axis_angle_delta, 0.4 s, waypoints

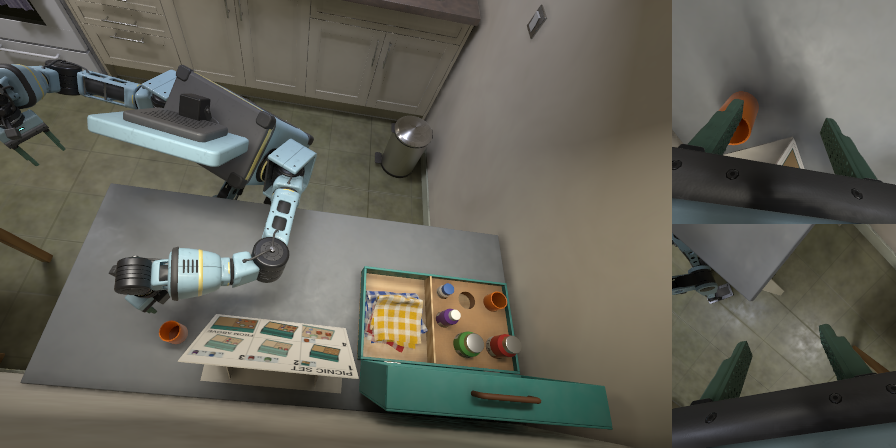R 460 -388 184, 3 24 -97, 99 -16 -1, 72. L 601 186 138, -1 0 -100, -100 7 1, 82. Base. Camera 600 596 1111, -43 -12 -90, -51 85 13

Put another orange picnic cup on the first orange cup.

right position: 0.0 0.0 0.0
left position: 5.8 6.0 -1.2; rotation: 0.28 -0.70 0.65 0.7
base: 0.0 0.0 0.0
